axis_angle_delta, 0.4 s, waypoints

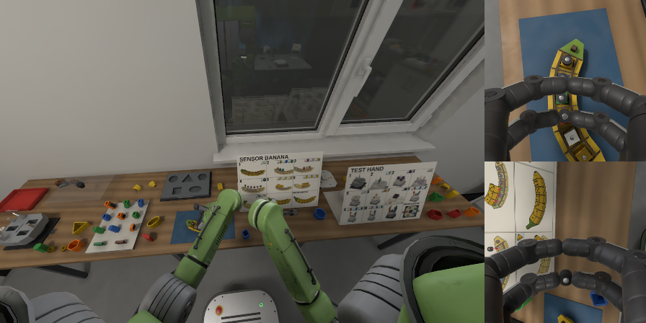R 397 -161 167, 40 -28 -87, -91 -5 -41, 0, tips 18 -8 130, 18 4 130, -18 13 130, -18 -13 130. L 436 144 77, 10 56 -82, 98 -18 -1, 0, tips 19 8 130, 18 -5 131, -18 -13 130, -18 13 130. Base. Camera 113 -9 800, 68 -7 -73, -10 -100 0

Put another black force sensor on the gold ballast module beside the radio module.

right position: 0.0 0.0 0.0; rotation: -0.09 0.69 0.72 0.2; thumb: 0.0 0.2 -0.1; index: 0.0 -0.2 -0.2; middle: 0.0 -0.2 -0.2; ring: 0.0 0.3 -0.1
left position: -0.1 -0.5 -1.4; rotation: -0.66 0.04 0.75 2.5; thumb: 0.0 -0.1 0.0; index: 0.0 0.3 -0.1; middle: 0.0 0.2 -0.1; ring: 0.0 -0.3 -0.1
base: 0.0 0.0 0.0
